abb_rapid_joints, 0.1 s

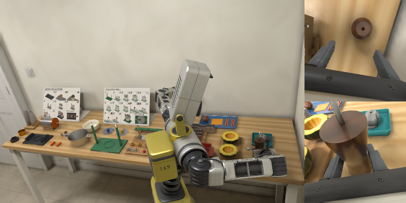R joints 85 9 -125 74 -127 -14 -142, 512 136 70, 24 87 -43, 97 -26 0, 47. L joints 102 93 -117 61 -98 84 -61, 236 718 89, -22 15 -96, 52 85 1, 80. Torso joints 406. Base. Camera -162 -960 1080, 9 89 -45, 97 -18 -16
T_ROB_R: MoveAbsJ [85.4,8.6,-125.0,73.9,-127.2,-13.5,-141.6], vmax, fine, tool0;
T_ROB_R: g_MoveTo 47.2;
T_ROB_L: MoveAbsJ [102.4,92.8,-116.6,61.2,-97.8,83.9,-61.0], vmax, fine, tool0;
T_ROB_L: g_MoveTo 79.6;
Set_torso [406.1];
Set_base [0.0,0.0,0.0];

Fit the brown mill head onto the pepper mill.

T_ROB_R: MoveAbsJ [85.3,8.6,-124.8,73.9,-127.3,-13.4,-141.8], vmax, fine, tool0;
T_ROB_R: g_MoveTo 37.2;
T_ROB_L: MoveAbsJ [99.1,89.4,-119.1,48.8,-90.5,82.1,-62.6], vmax, fine, tool0;
Set_base [-0.2,0.0,0.0];
